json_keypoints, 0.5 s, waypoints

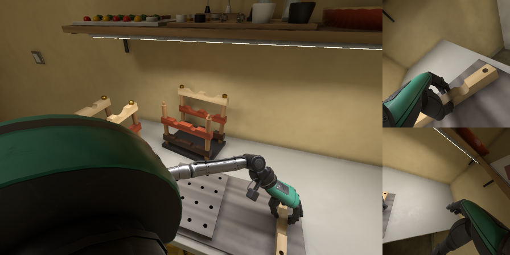R 464 -92 423, 0 0 -100, 100 0 0, 96, tips 15 -12 123, 21 106 124, 4 106 125, -13 107 122, -28 104 102. L 494 187 40, 7 -13 -99, -49 86 -15, 21, tips 15 -28 124, 24 -64 125, 6 -64 125, -10 -40 63, -21 -39 57. Base. Head 56 33. Camera 58 74 617, 47 69 -55, 82 -57 -1
{"right": {"points": [464.4, -92.2, 543.1, 406.3, -92.0, 423.2, 522.3, -92.0, 423.1], "thumb": [14.9, -12.0, 123.1], "index": [21.1, 105.6, 124.2], "middle": [3.9, 106.3, 125.3], "ring": [-12.5, 106.7, 121.6], "little": [-28.1, 104.4, 102.2]}, "left": {"points": [485.6, 202.6, 158.3, 484.0, 205.1, 36.5, 504.2, 169.3, 42.6], "thumb": [15.1, -27.9, 123.7], "index": [23.8, -64.4, 125.0], "middle": [5.9, -64.3, 124.9], "ring": [-9.7, -40.1, 63.2], "little": [-20.8, -39.4, 56.9]}, "base": [0.0, 0.0, 0.000], "head": [0.969, 0.570]}

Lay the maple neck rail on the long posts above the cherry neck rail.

{"right": {"points": [464.0, -92.5, 543.3, 405.9, -92.3, 423.3, 521.9, -92.3, 423.2]}, "left": {"points": [485.7, 202.5, 167.1, 487.7, 198.7, 46.4, 500.8, 175.6, 50.3], "thumb": [17.1, -43.0, 119.9], "index": [22.7, -56.0, 122.9], "middle": [5.4, -56.4, 122.0], "ring": [-9.6, -40.4, 58.0], "little": [-20.6, -39.4, 54.0]}, "base": [0.1, -0.1, 0.000]}
